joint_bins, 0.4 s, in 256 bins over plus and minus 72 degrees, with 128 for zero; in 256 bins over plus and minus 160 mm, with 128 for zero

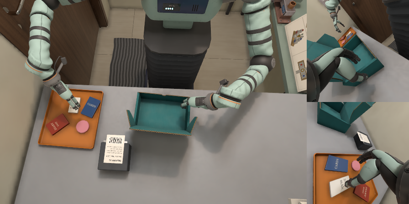R joints 1 77 -3 100 114 -65 -17, 412 -439 962, 0 0 -100, 78 62 0, 68, tips 12 -2 105, 17 79 105, 4 80 105. L joints 38 29 -27 103 107 -106 -3, 412 71 955, -6 -2 -100, -1 100 -2, 44, tips 13 -11 104, 18 -67 105, 4 -68 105. Torso joints 311. Base. Camera 695 -65 1779, -33 -3 -94, -6 100 -1

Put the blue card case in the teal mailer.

154 113 112 108 146 98 94 217 128 128 128 128 128 128 128 128 128 125 140 138 128 138 135 157 172 128 128 128 128 128 128 128 128 128 128 128 128 128
